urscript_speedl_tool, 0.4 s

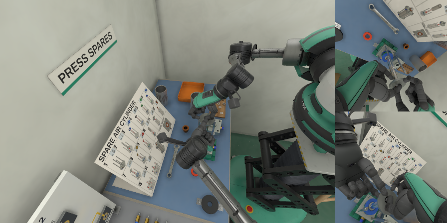R 87 508 405, 0 100 -6, -98 1 21, 7, tips 18 32 106, 18 62 109, 6 45 63, -10 43 56, -22 42 51. L 93 502 369, 46 6 89, 2 -100 5, 12, tips 15 -27 124, 15 -66 126, 6 -43 74, -10 -41 66, -22 -39 59. Base. Camera 729, -7 74 67, 100 10 0

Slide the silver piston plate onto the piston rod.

speedl(in_tool([0.000, 0.000, 0.000, 0.00, 0.00, 0.00]), a=5) # right
rq_move(248) # right
set_thumb([0.000, 0.000, 0.000]) # right
set_index([0.000, 0.000, 0.000]) # right
set_middle([0.000, 0.000, 0.000]) # right
set_ring([0.000, 0.000, 0.000]) # right
set_little([0.000, 0.000, 0.000]) # right
speedl(in_tool([0.000, 0.000, 0.000, 0.00, 0.00, 0.00]), a=5) # left
rq_move(249) # left
set_thumb([0.001, -0.018, -0.001]) # left
set_index([0.003, 0.023, 0.000]) # left
set_middle([0.000, 0.000, 0.000]) # left
set_ring([0.000, 0.000, 0.000]) # left
set_little([0.000, 0.000, 0.000]) # left
set_base([0.000, 0.000, 0.000])
